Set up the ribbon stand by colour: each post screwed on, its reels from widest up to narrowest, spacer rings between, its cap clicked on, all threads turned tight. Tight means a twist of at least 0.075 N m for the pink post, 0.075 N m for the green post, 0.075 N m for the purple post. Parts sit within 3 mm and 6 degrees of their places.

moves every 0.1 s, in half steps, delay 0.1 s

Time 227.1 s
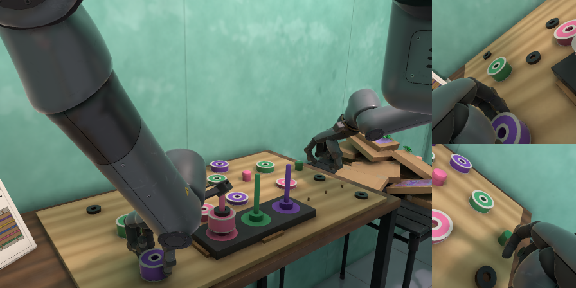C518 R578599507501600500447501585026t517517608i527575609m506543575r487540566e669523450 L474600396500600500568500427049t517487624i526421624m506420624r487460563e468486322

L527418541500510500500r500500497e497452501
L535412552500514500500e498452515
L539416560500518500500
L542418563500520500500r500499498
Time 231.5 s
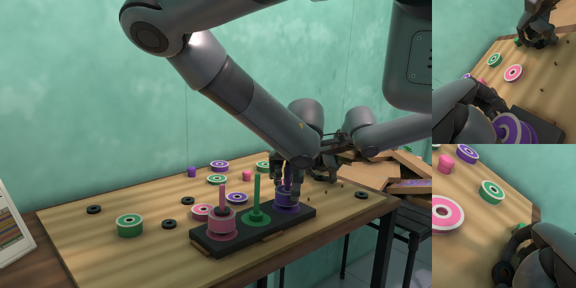C518 R576609507500600500447500585015t517523607i526567608m506544573r487540564e664530447 L542593452500600500517500401052t517489623i527421625m506420625r486457556e483497383

Rm500500497r500500497 Lt500505500i501493500m500495500r500501502
Rm500500497r500500497 Lt500506500i501492500m500493500r500501505
Rm500500497r500500497 Lt500504500r500502506
Lr500502506
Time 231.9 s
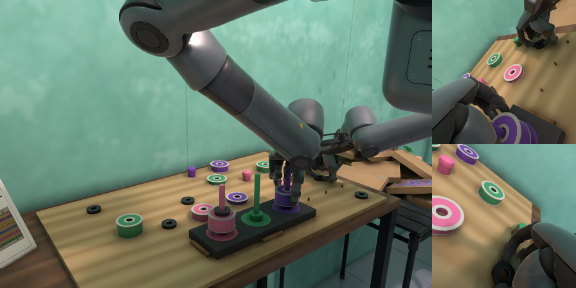C518 R576609507500600500447500585015t517524607i526567609m506544569r487540561e664530447 L542593452500600500517500401062t517493623i527414625m506415625r487458558e483497383

R503502499m500500497r500501498 L499496502r500501505
R500482496e507486508 L499476502r500500504
R493458489 L500452500
R476432465500494500500m500501498r500501499 L501422498
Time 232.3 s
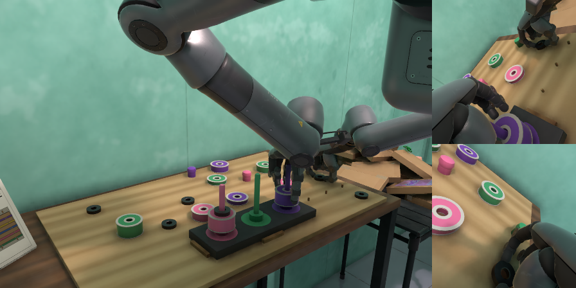C518 R576608506500600500447500585015t516524608i526567609m506544566r487541558e665529448 L542591452500600500517500401067t517495623i527412625m506412624r487460565e483495383

R461422440500488500500 L497400498e482426494
R449424424500484500500 L470404496499508502500e474416478
R446432418501482498500 L440426496499518502500e463420451
R442436416500480500500 L411468495500526500500e464442435
